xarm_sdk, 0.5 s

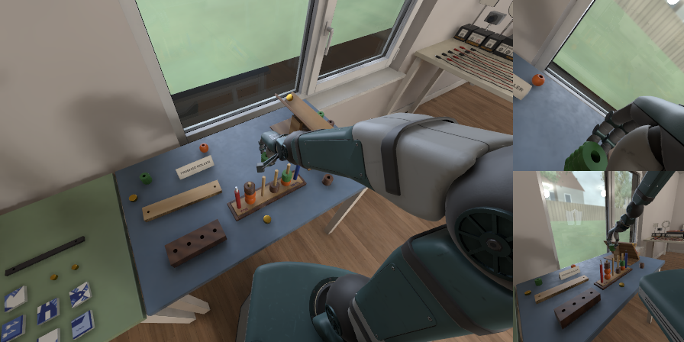R 457 206 995, 13 7 -99, 90 42 15, 31, tips 15 23 124, 25 70 125, 6 68 125. Base. Camera 12 183 1530, 58 8 -81, 13 -99 0
arm.set_servo_cartesian([456.8, 206.0, 995.3, 171.5, -0.4, 115.0])
arm.set_gripper_position(272)
arm.move_thumb(14.7, 22.8, 124.1)
arm.move_index(24.5, 69.5, 125.3)
arm.move_middle(6.5, 67.5, 125.1)
base.move(0.0, 0.0, 0.0)

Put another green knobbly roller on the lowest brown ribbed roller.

arm.set_servo_cartesian([454.4, 169.3, 1001.3, 172.1, -0.1, 111.2])
arm.set_gripper_position(142)
arm.move_thumb(16.7, 34.8, 121.1)
arm.move_index(22.5, 63.6, 123.3)
arm.move_middle(6.0, 61.0, 123.1)
base.move(0.1, 0.0, 0.0)
